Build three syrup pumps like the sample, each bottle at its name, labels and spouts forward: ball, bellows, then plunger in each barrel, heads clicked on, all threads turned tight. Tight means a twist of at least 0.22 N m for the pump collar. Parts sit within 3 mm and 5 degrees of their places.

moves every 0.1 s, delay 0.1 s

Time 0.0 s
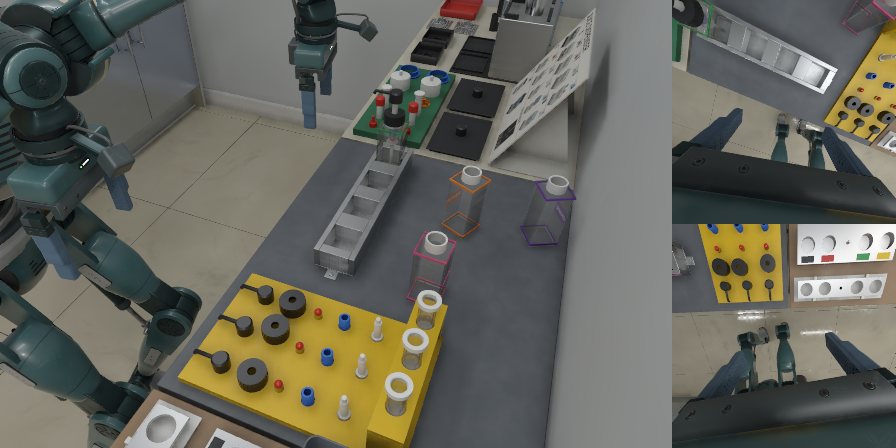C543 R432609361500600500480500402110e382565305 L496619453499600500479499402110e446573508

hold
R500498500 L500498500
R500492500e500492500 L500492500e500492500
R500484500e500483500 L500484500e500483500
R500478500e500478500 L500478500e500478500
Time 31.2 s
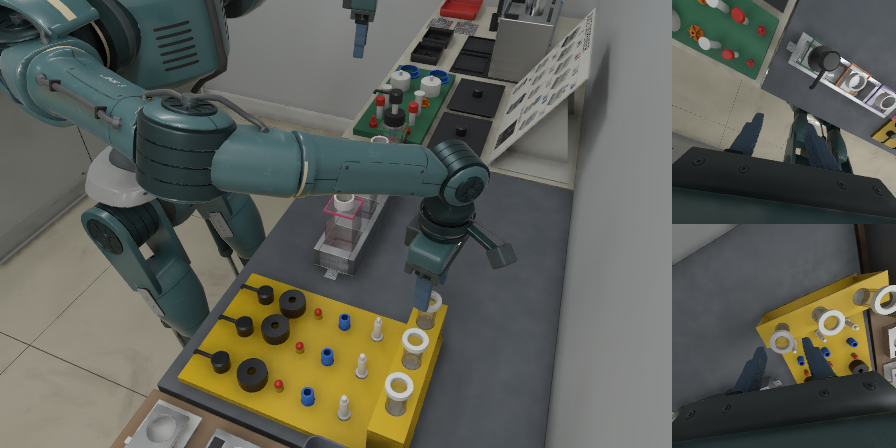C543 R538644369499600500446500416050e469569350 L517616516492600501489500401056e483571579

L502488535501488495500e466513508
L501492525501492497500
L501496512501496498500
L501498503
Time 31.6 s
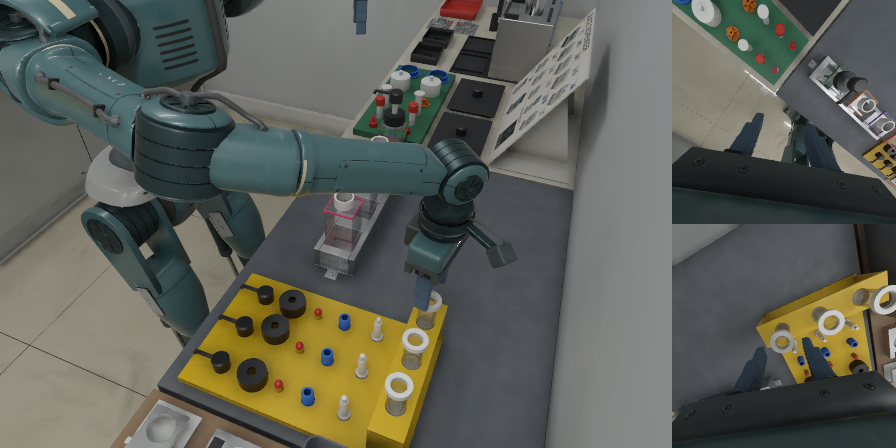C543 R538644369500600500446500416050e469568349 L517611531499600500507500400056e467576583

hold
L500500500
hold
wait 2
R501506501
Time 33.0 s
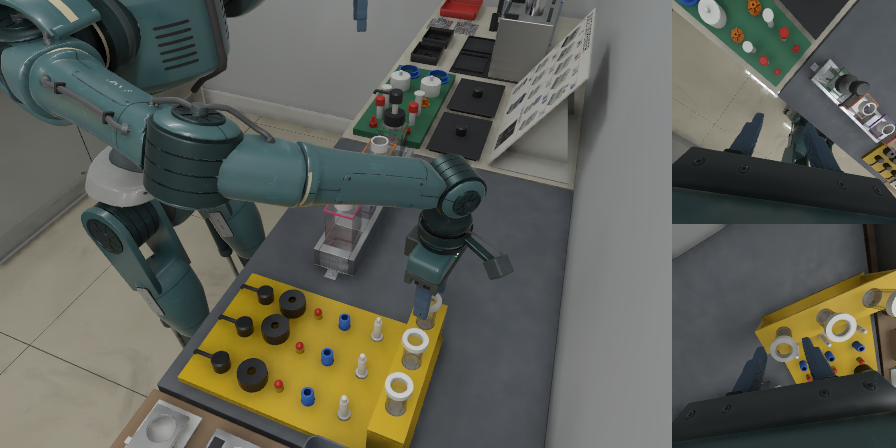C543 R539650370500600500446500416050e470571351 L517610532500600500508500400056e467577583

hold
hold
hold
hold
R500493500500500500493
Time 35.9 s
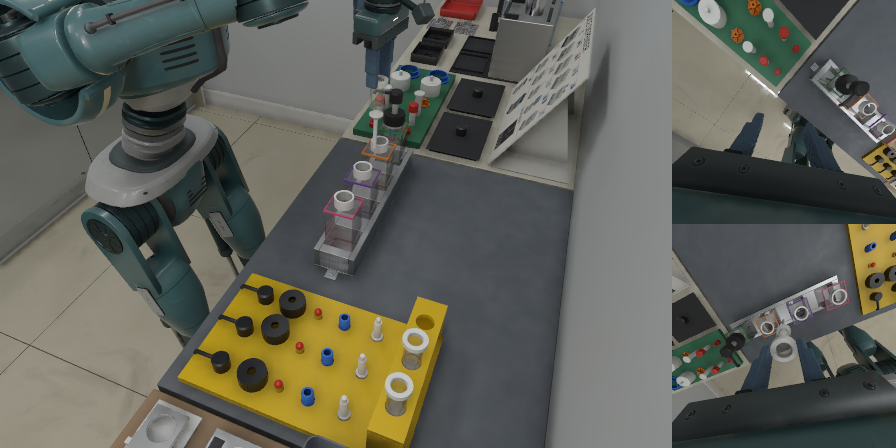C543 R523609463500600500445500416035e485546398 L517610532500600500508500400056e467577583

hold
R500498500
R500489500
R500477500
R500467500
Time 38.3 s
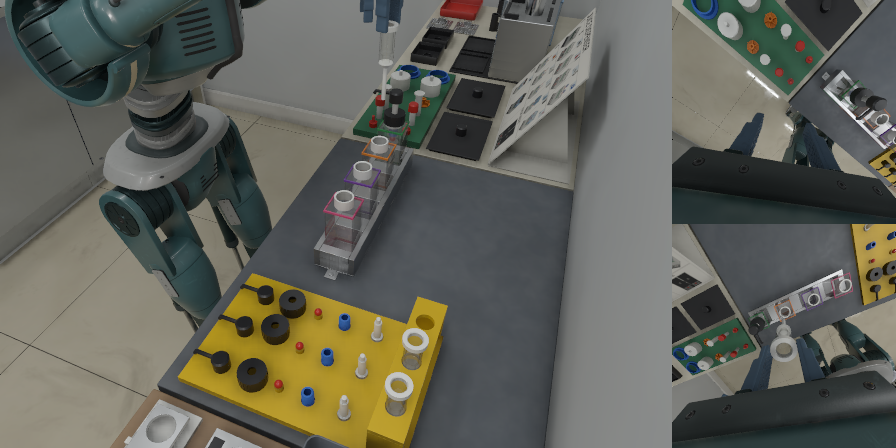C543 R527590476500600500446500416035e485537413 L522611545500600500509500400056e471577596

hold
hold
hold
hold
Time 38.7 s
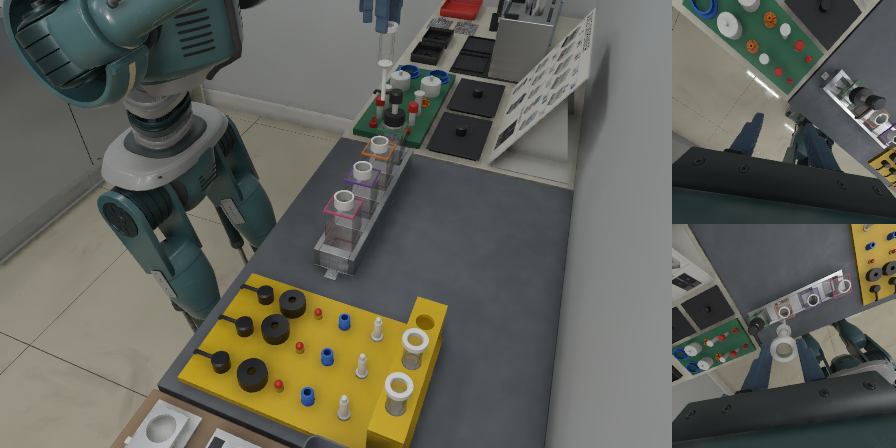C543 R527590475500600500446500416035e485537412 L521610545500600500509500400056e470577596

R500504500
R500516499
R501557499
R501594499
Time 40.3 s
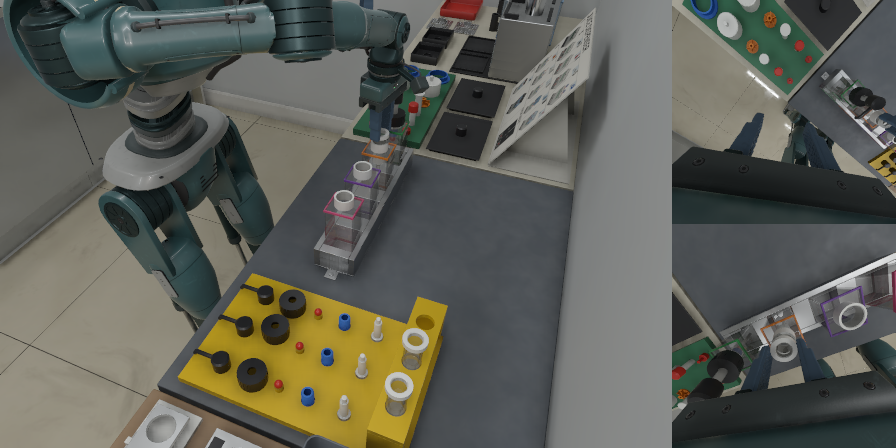C543 R527646475500600500446500416035e493565413 L521610545500600500509500400056e470577596

hold
hold
R500500500
hold
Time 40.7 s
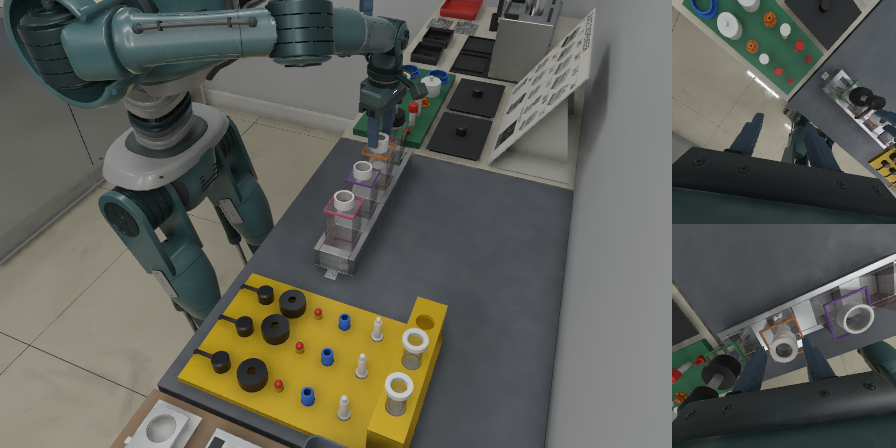C543 R527648475500600500446500416050e493566413 L521610545500600500509500400056e470577596

hold
R500486498
R500474493
R501478474500501500500
R502489453500502500500
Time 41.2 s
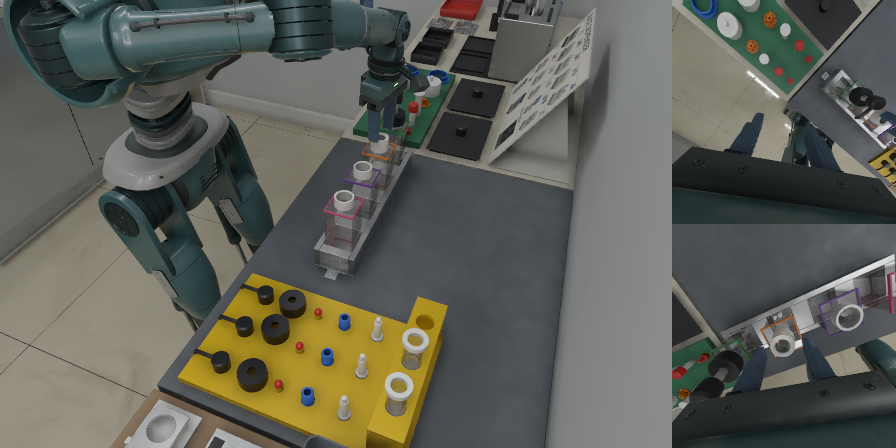C543 R527644474500600500446500416050e492562411 L521610545500600500509500400056e471577596

R503497443500503500500
R502501441
R501503442500502500500e486494457
R502503442500503500500e484494460
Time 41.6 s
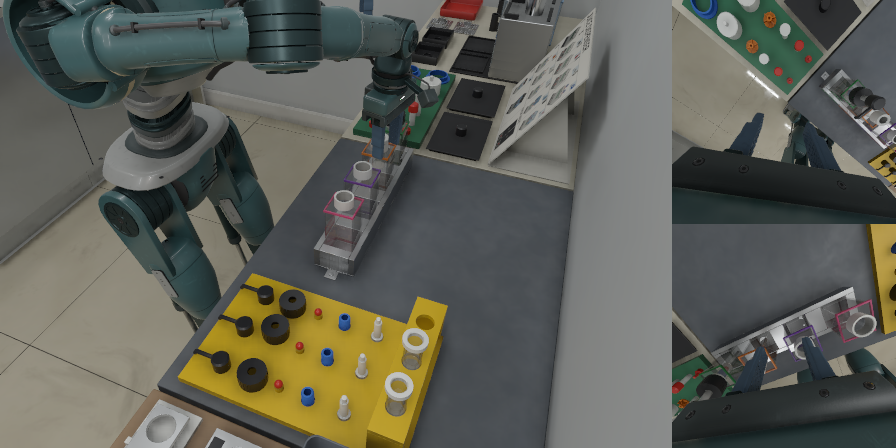C543 R528640451500600500443500418050e488558391 L521610545500600500509500400056e470577596

R502502441500503501500
R502502442500502501500
R502503441499502500500
R502503441499502500500
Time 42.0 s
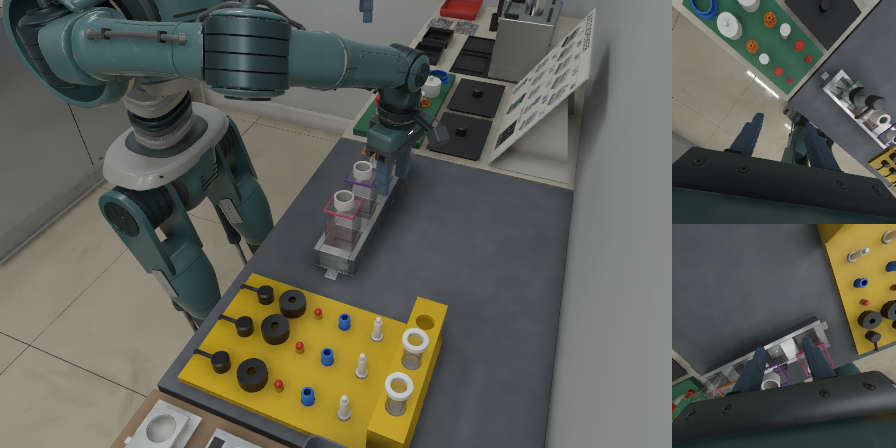C543 R529641425500600501440500420050e480557374 L521610545500600500509500400056e470577596

R502503441500503500500
R502503442500503500500
R502503442500502500500e480502479
R502502442499502500500
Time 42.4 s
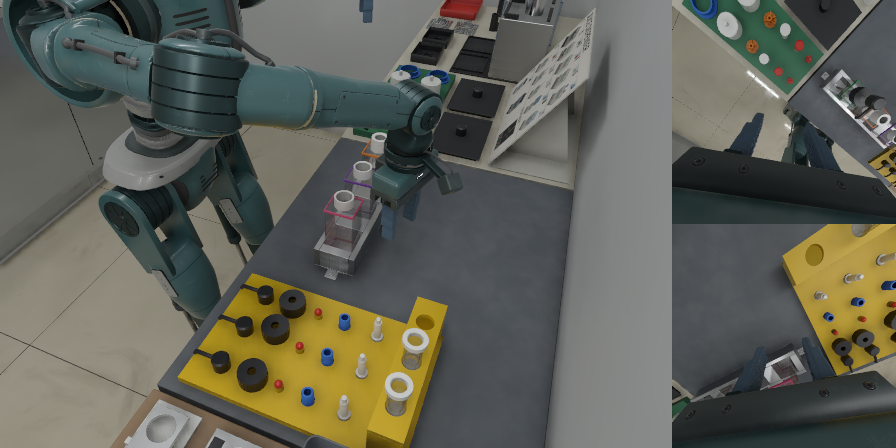C543 R530642398500600501437500422050e470559360 L521610545500600500509500400056e470577596

R502501443499503500500
R502503442500503500500
R502503442500502500500
R502502446500502500500
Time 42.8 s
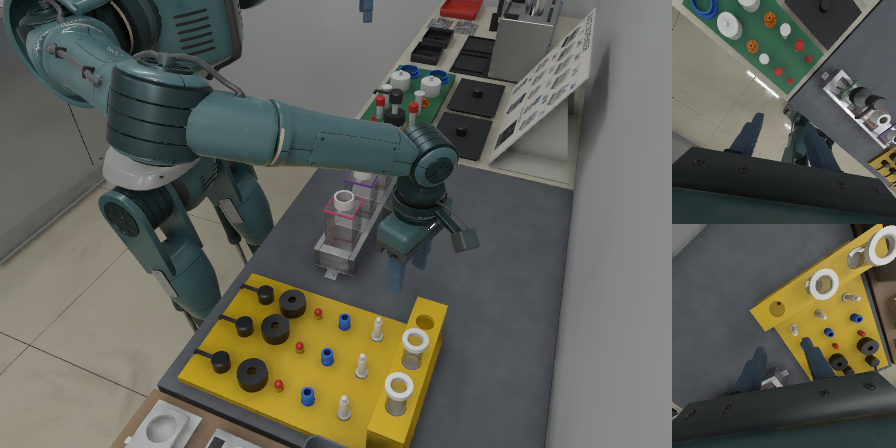C543 R531643372500600500434500425050e463562353 L521610545500600500509500400056e470577596

R501502459
R501501472499501500500
R501500485
hold
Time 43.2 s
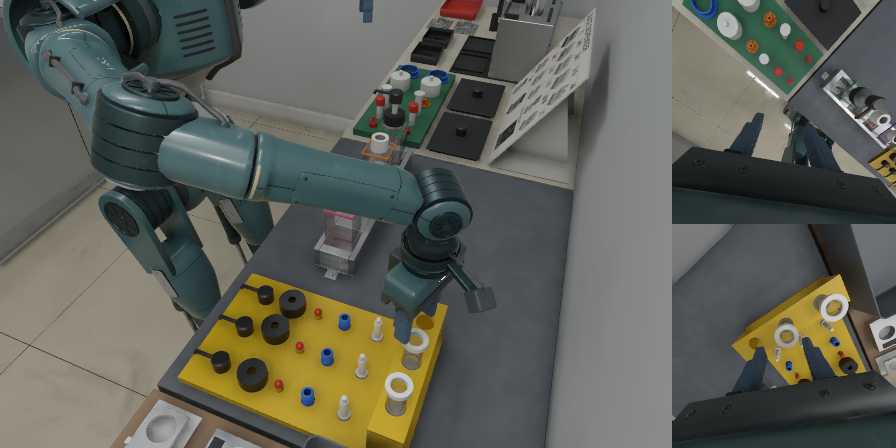C543 R531644353500600500432500426050e460565350 L521610545500600500509500400056e470577596

hold
hold
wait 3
R500507500
R501514500
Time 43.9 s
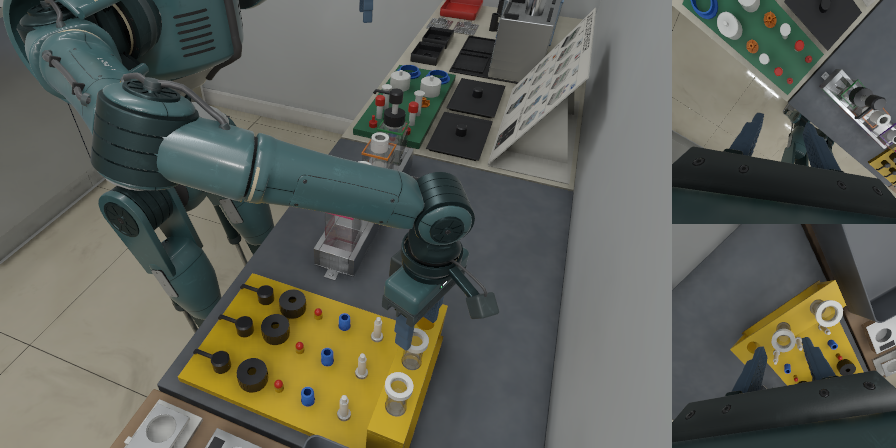C543 R532644352500600500432500426050e460565350 L521610545500600500509500400056e470577596

R501515500
R500512500e503504502
R500507500e502499502
Re501499501
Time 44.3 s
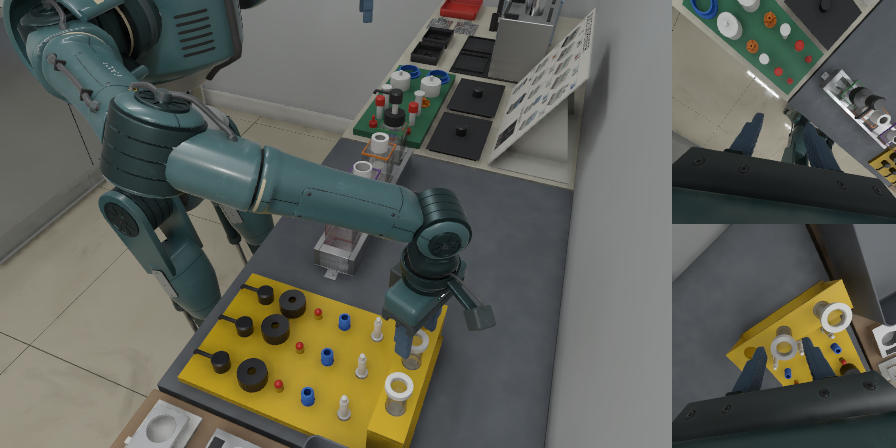C543 R532650352500600500432500427050e461568351 L521610545500600500509500400056e471577596

hold
R500500500500500500480
hold
hold
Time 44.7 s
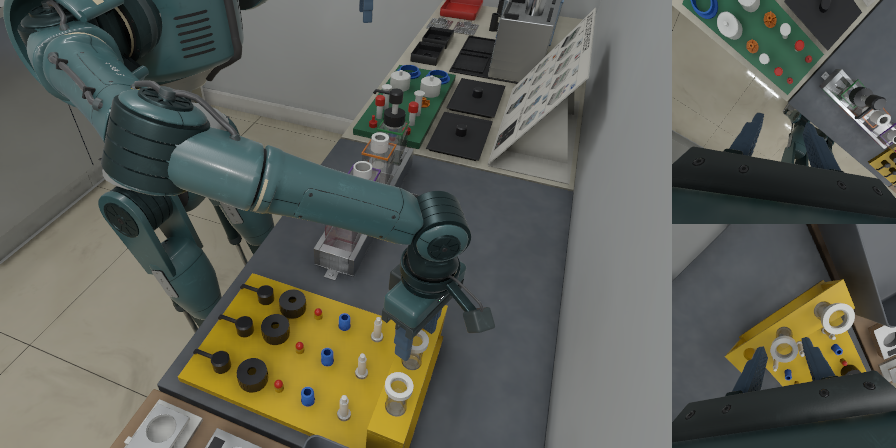C543 R532650352500600500432500426049e462568352 L521610545500600500509500400056e471578596

hold
hold
R500500500500500500492
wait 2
R500493500
R500485500
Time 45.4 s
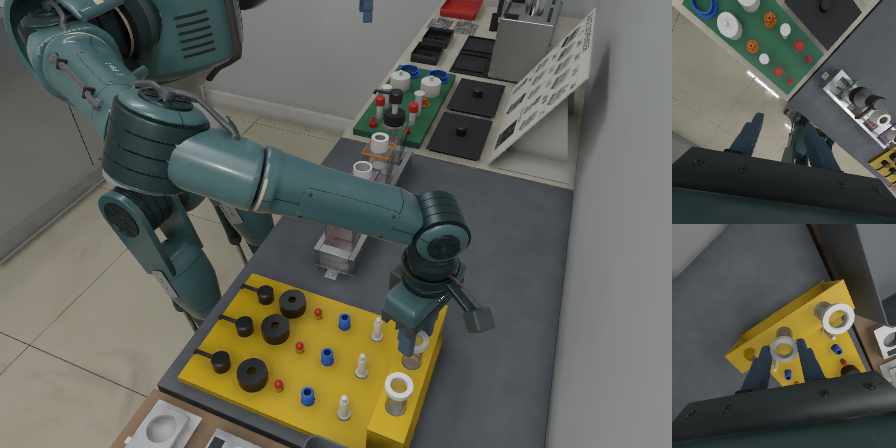C543 R532650352500600500432500426035e462568352 L521610545500600500509500400056e471577596

R500477500
R500469500
R500458500
R500450503
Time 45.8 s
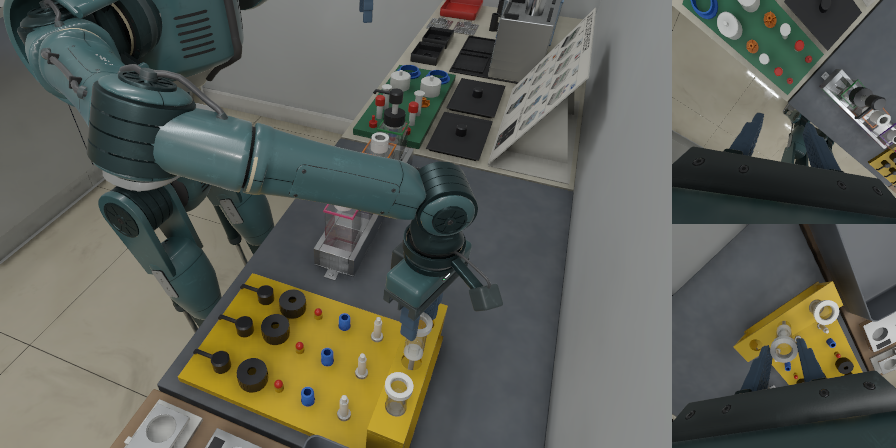C543 R532638352500600500432500426035e460563351 L521610545500600500509500400056e471577596

R498454515
R496463529
R494478543e498481504
R492489553e502484506
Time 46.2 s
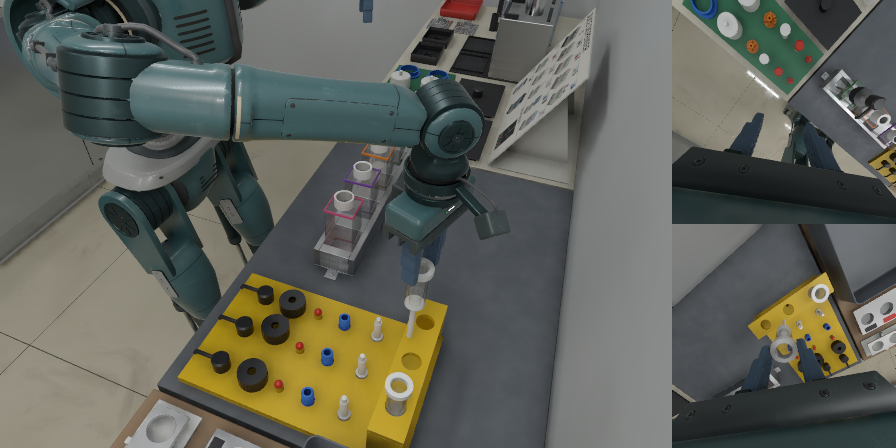C543 R531619361500600499432500427035e457553351 L521610545500600500509500400056e471577596

R492494557e506487508
R492494556e509489510
R493494556e512490513
R492494556e513490515
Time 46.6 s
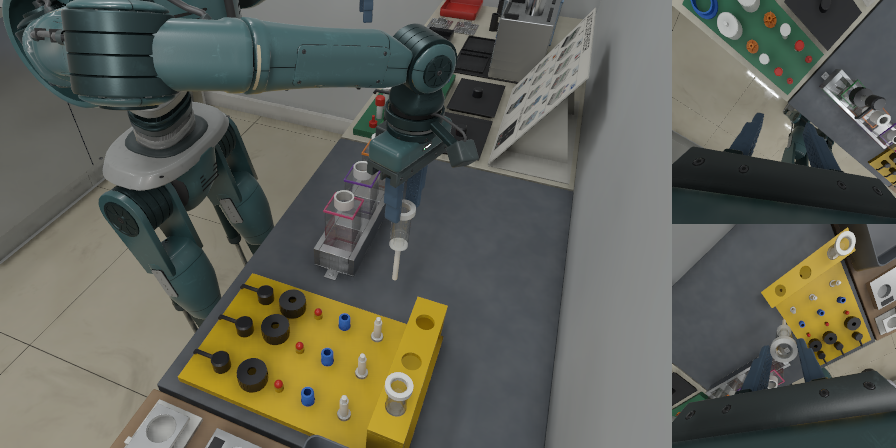C543 R527616386500600499432500427035e459547354 L521610545500600500509500400056e470577596

R492494556e515489518
R492494557e517490521
R492494556e518490524
R492494556
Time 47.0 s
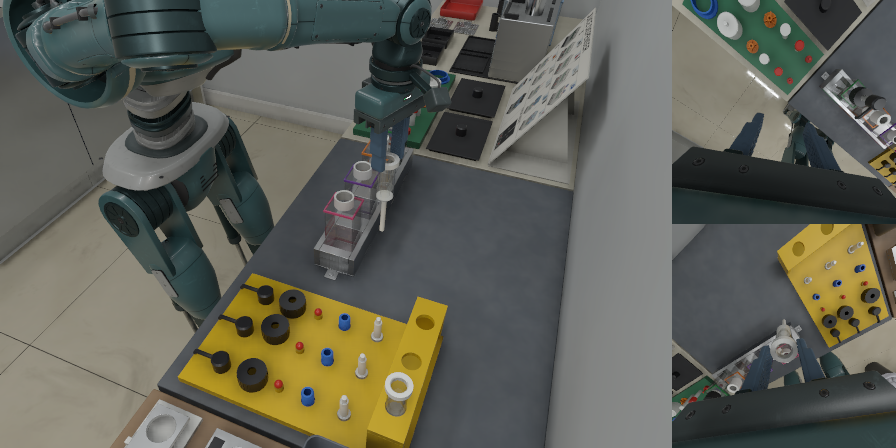C543 R523614411500600499432500427035e466542362 L521610545500600500509500400056e470577596

R492494556
R492494557
R493494555
R493494551e515492534
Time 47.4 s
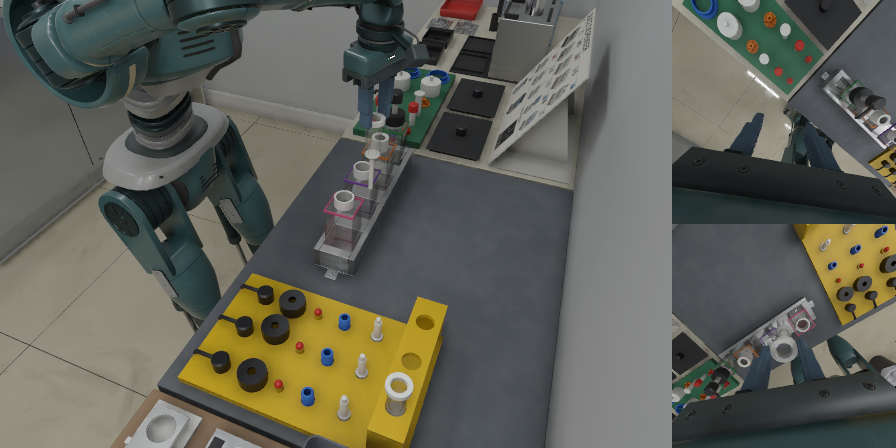C543 R520611436500600500432500427035e475539376 L521610545500600500509500400056e471577596

R494496540e510493528
R496497527
R498499513
R500499503
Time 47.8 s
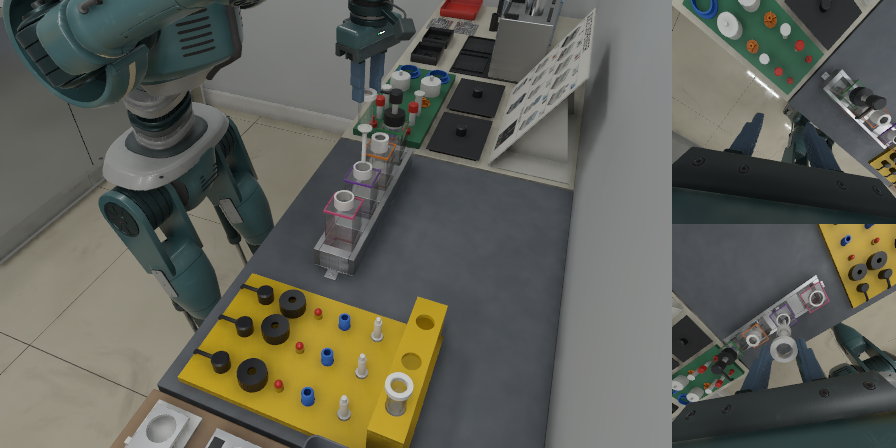C543 R517610452500600500432500426035e480536388 L521610545500600500509500400056e470577596

hold
R500500500
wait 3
R500504500
R500509500
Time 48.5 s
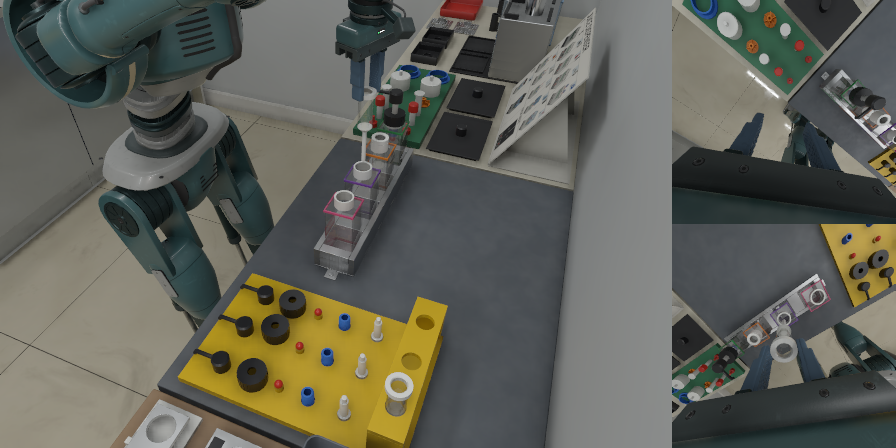C543 R517610452500600500432500427035e480536389 L521610545500600500509500400056e470577596

R500519500
R500528499
R500534500
R500535500
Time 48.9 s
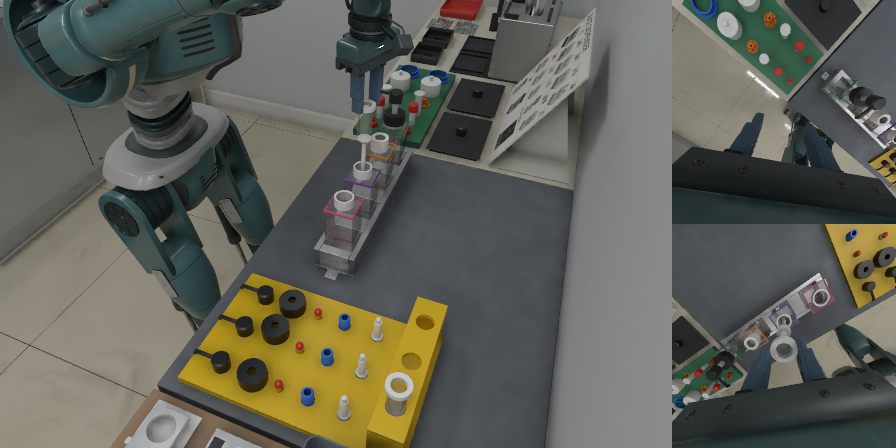C543 R517618452500600500432500427035e482540389 L521610545500600500509500400056e470577596

R500529500
R500522500
R500517500e503505504
R500517500
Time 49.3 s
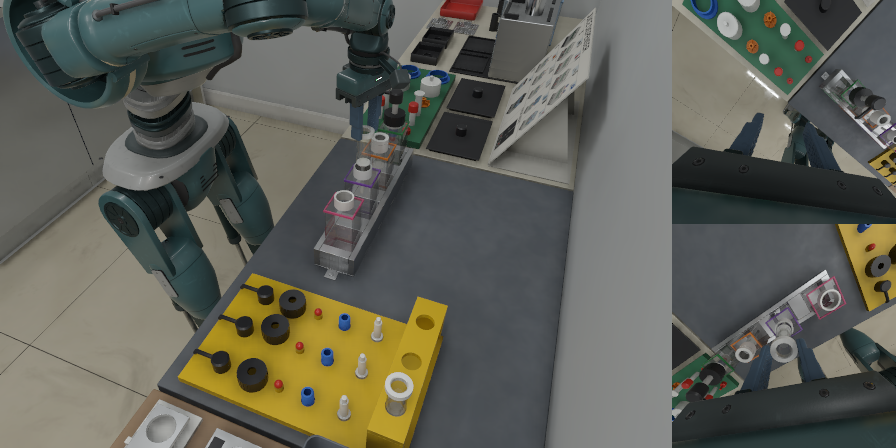C543 R517631452500600500432500426035e485547390 L521610545500600500509500400056e470577596

R500522500
R500529499
R500529499
R500523500
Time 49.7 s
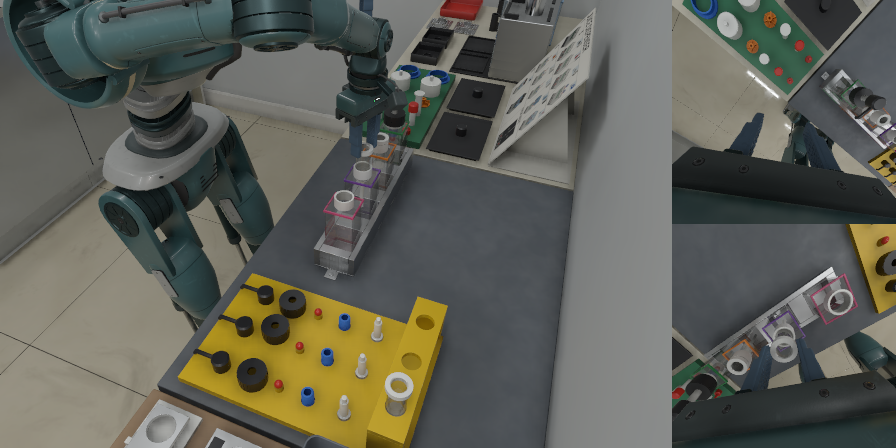C543 R517641452500600500432500426035e487551392 L521610545500600500509500400056e470577596

R500514500
R500507500500500499515
R500503500
hold
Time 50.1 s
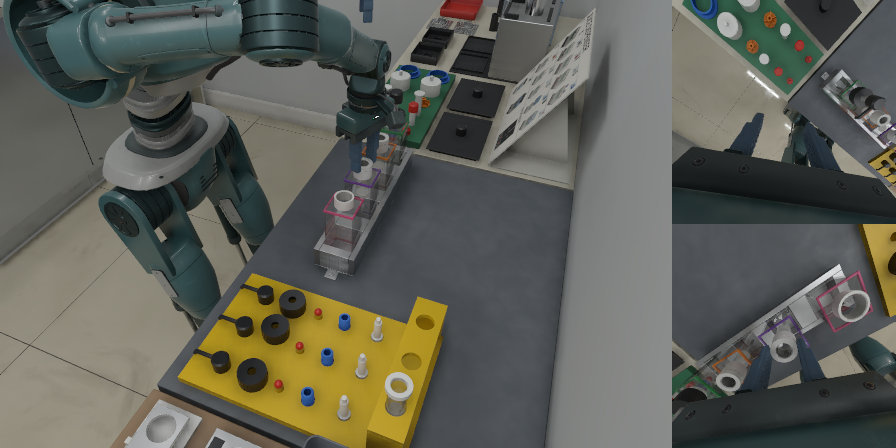C543 R517648452500600500432500426035e488555393 L521610545500600500509500400056e470577596

hold
hold
hold
R500486499
R500475494
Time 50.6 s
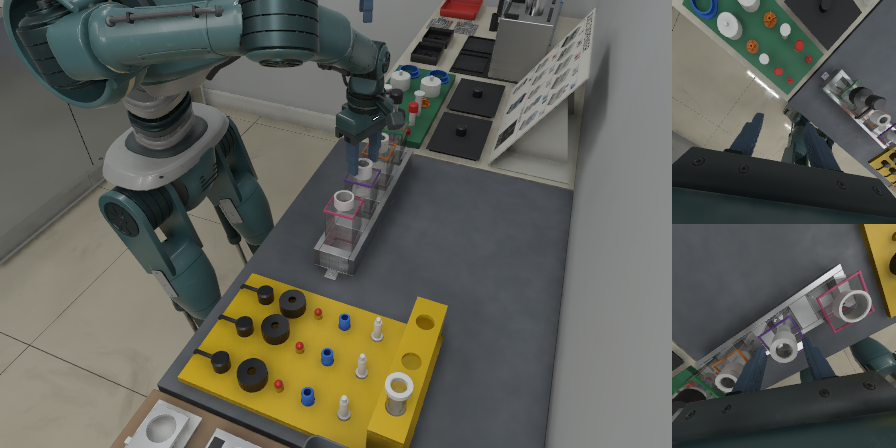C543 R517648452501600500432500426050e488556393 L521610545500600500509500400056e470577596

R502479476500502500500
R503489457
R503496447500502501500e481493462
R503501444500503501500e480496464
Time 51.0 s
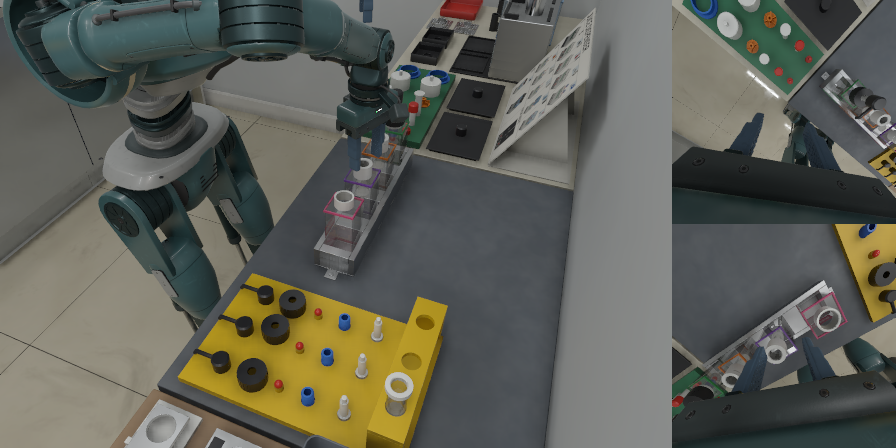C543 R518640442501600500431500428050e484550383 L521610545500600500509500400056e470577596

R503502444500503500500
R503503443500502500500
R503503443499502500500
R503503444499503500500
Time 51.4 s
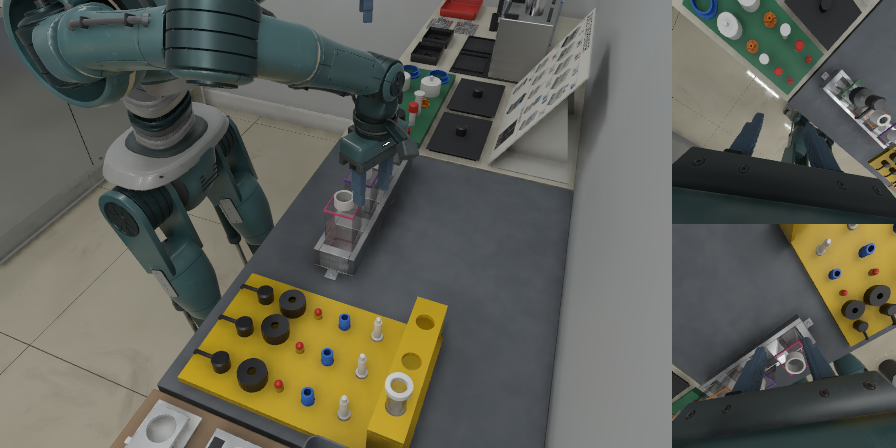C543 R519640417500600501428501430050e474550367 L521610545500600500509500400056e470577596

R504502444500503500500
R503502444500502500500e479503480
R503503444500502500500e480505482
R504502445500502500500e479515480
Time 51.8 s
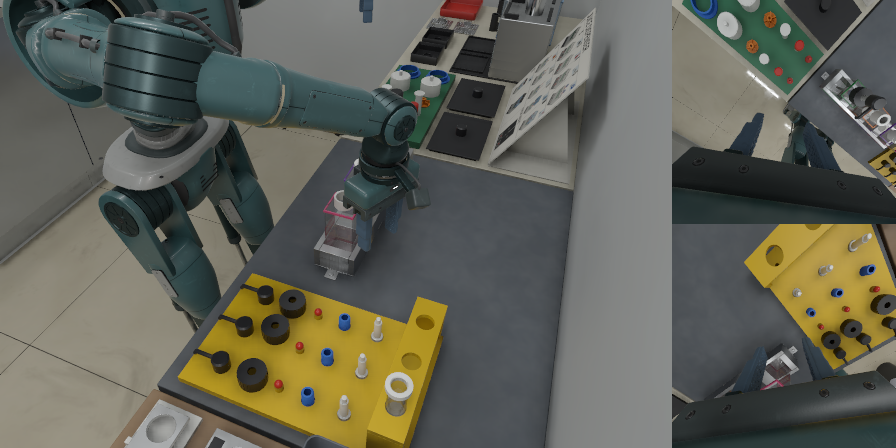C543 R521641395500600501426501433050e463552356 L521610545500600500509500400056e470577596

R503503443499503500500e480517482
R503503443499503500500
R504502443500502500500
R504502444500502500500
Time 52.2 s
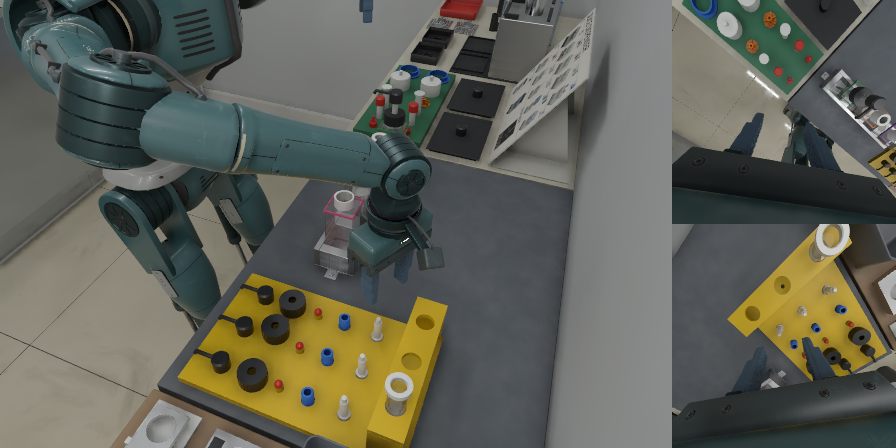C543 R522642366500600500423500436050e455558348 L521610545500600500509500400056e470577596

R503503447499503500500
R502502449499503500500
R502502460
R502501473500501500500
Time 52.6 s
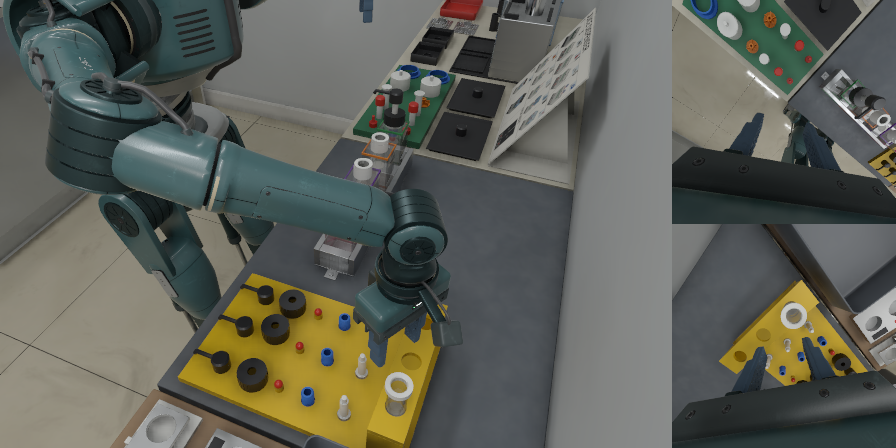C543 R524643342500600500421500439050e453563346 L521610545500600500509500400056e470577596

R501501487
R501500496
hold
hold
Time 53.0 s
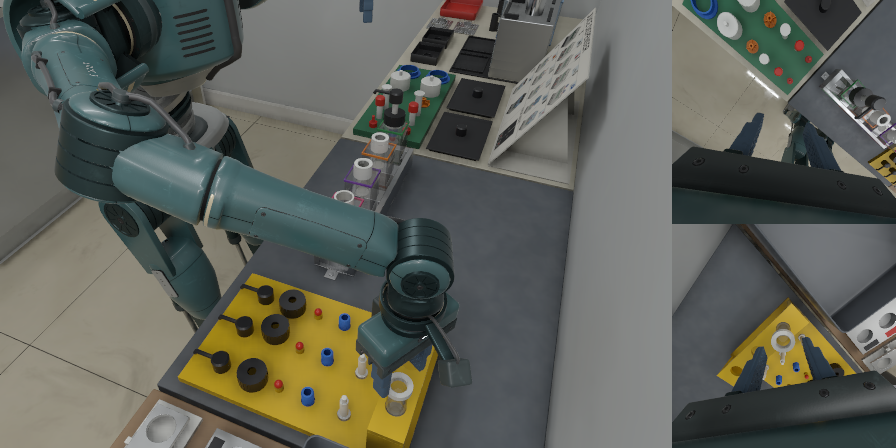C543 R524644335500600501420500440050e454565346 L521610545500600500509500400056e470577596

hold
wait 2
R500507500
R501513500
R501515500
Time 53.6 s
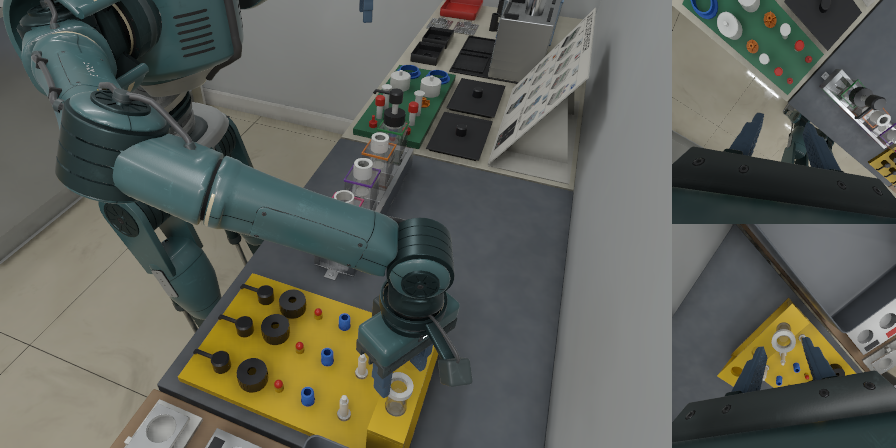C543 R524645335500600500420500440050e454566347 L521610545500600500509500400056e470577596

R500512500
R500507500
hold
hold
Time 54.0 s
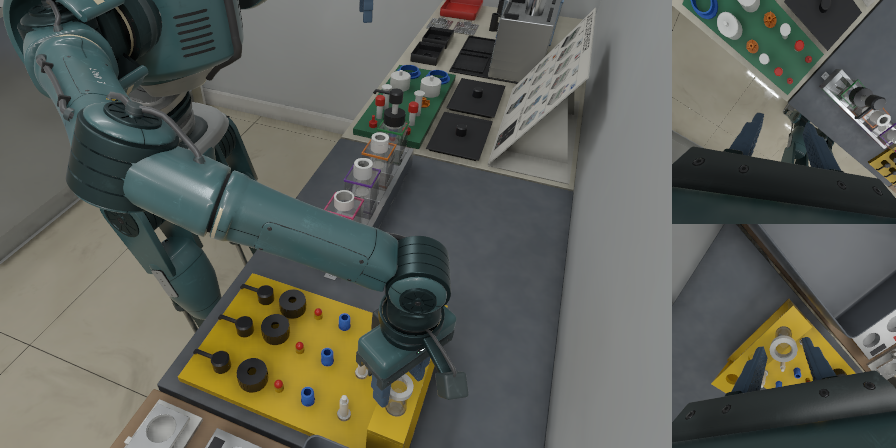C543 R525650335500600500420500440050e455569347 L521610545500600500509500400056e470577596

R500500500500500500480
hold
hold
hold
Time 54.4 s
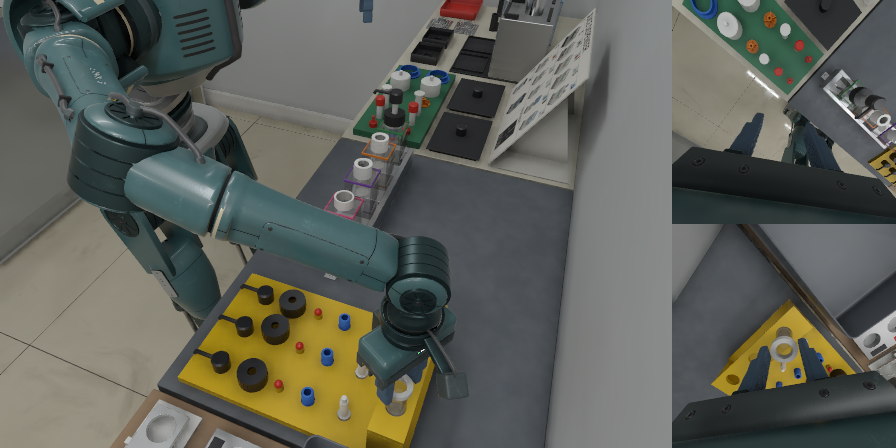C543 R525650335500600500420500440036e455569347 L521610545500600500509500400056e470577596

hold
R500500500500500500493
hold
R500500500500500500504
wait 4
R500493500e499494500
R500485500e499488500
R500475500
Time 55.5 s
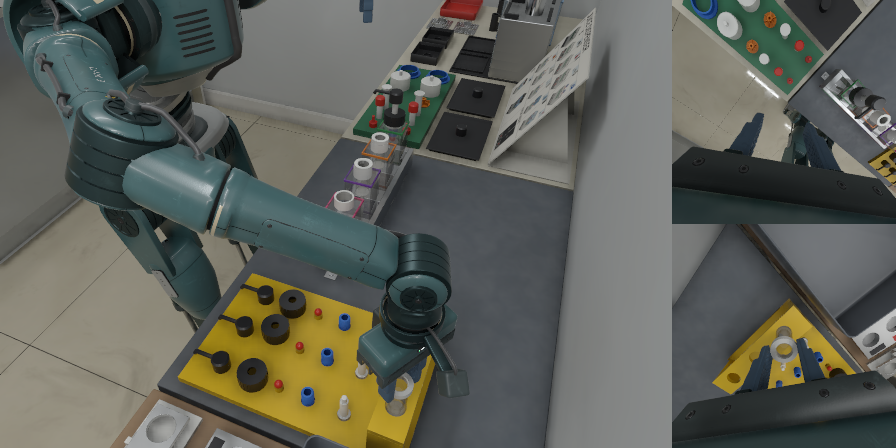C543 R525648335500600500420500440035e455568347 L521610545500600500509500400056e470577596

R500467500
R500454500
R499446503
R496453519
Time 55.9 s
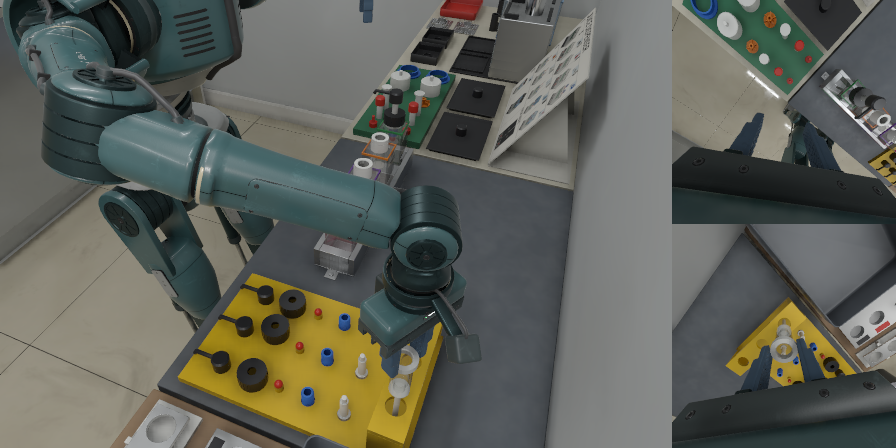C543 R525631335500600500420500440035e452560346 L521610545500600500509500400056e470577596

R494467537
R492481550
R490489557e494484502
R489493559e499485504
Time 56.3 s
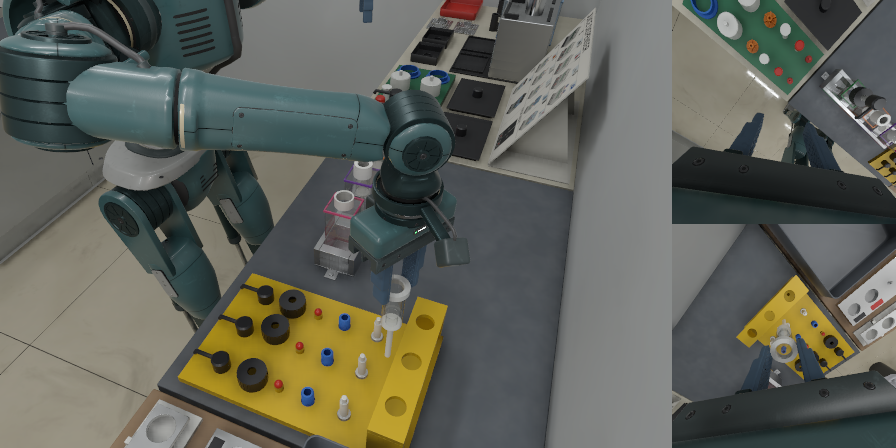C543 R522618352500600500420500440035e447551346 L521610545500600500509500400056e470577596

R489494561e503487506
R490494561e507488508
R490494559e511488510
R490493560e514487513
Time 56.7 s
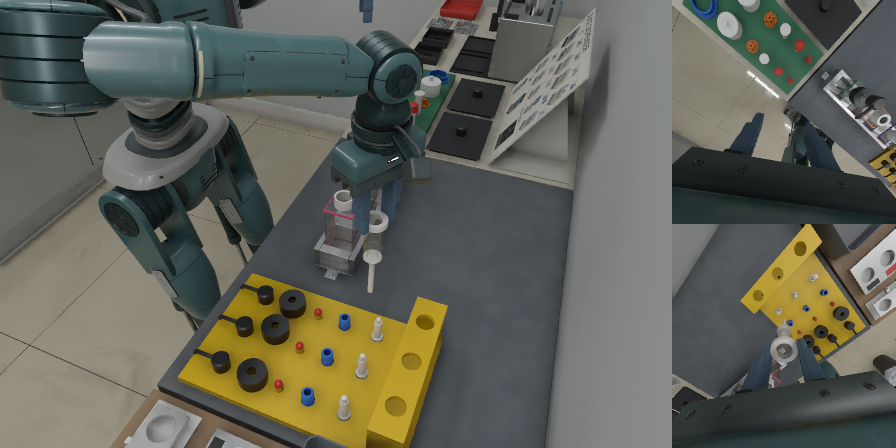C543 R517615379500600500420500440035e448545348 L521610545500600500509500400056e470577596

R490494560e517487516
R489494561e520487520
R489493560e522487523
R490493558e522487526
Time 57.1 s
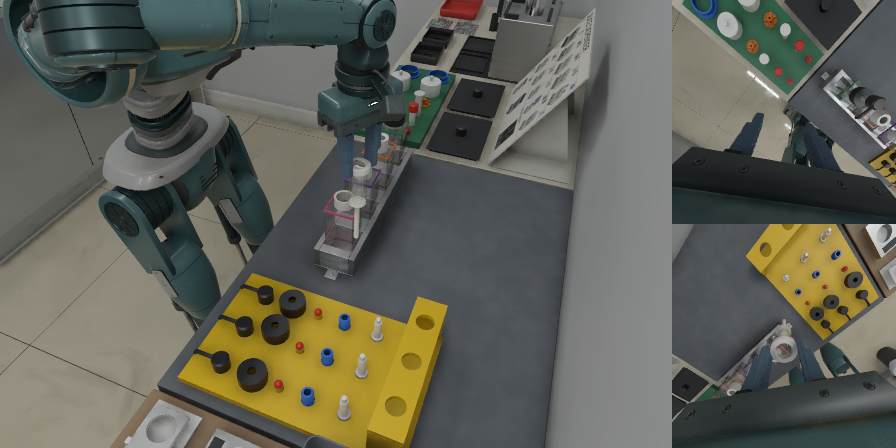C543 R512612405500600500420500440035e456539356 L521610545500600500509500400056e470577596

R491494554
R492495543
R494497530
R497498515
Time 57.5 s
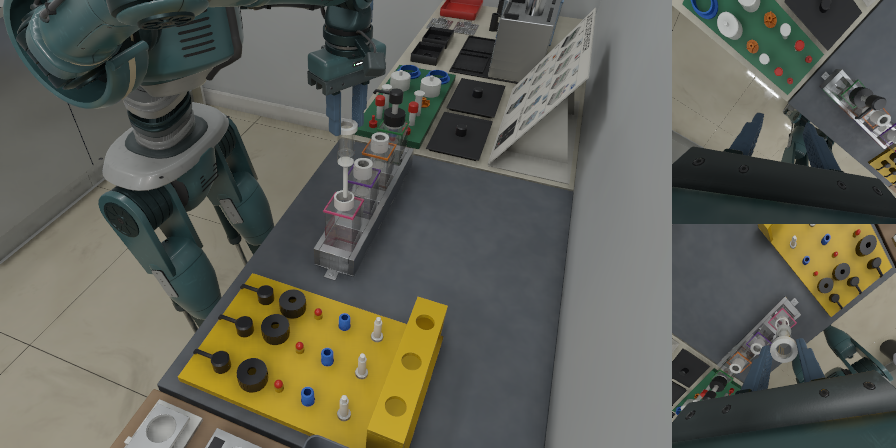C543 R508610427500600500420500440035e465534367 L521610545500600500509500400056e471577596

hold
hold
hold
hold
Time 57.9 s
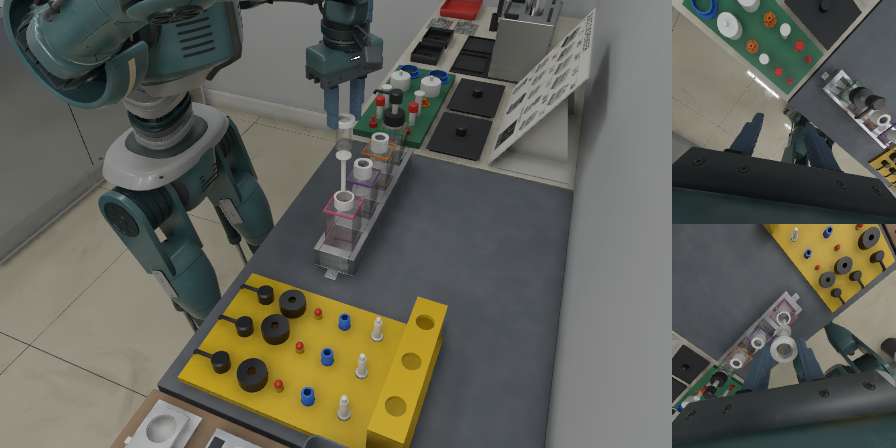C543 R507609429500600501420500440035e466533369 L521610545500600500509500400056e471577596

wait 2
R501504500
R501510500
R501519500
R500528500
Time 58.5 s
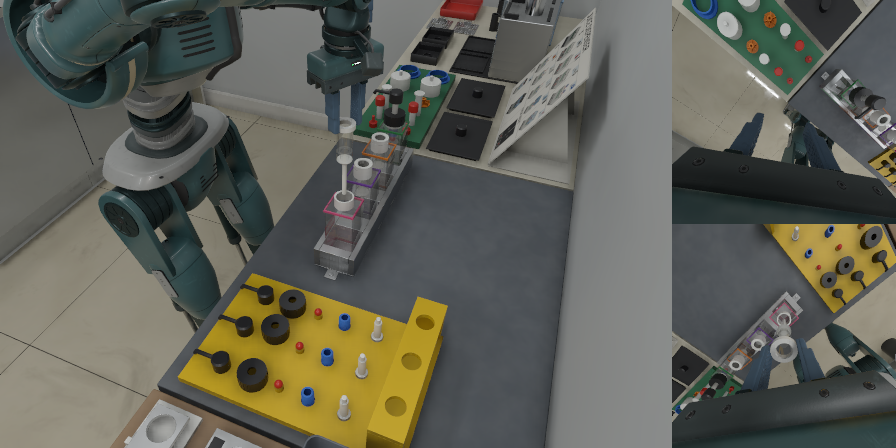C543 R508613429500600500420500440035e467534369 L521610545500600500509500400056e471577596

R500534500e510512503
R500536500e511512504
R500529500
R500521500
